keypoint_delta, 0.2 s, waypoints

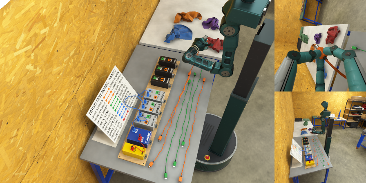R 431 1247 1436, 55 40 73, -35 91 -23, 9, tips 0 -6 147, 14 8 150, -14 8 150. Base. Camera 1556, -4 78 62, 100 5 0

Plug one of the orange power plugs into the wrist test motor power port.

R505460505518481493509501495t500510494i462484468m537484468 B500500500
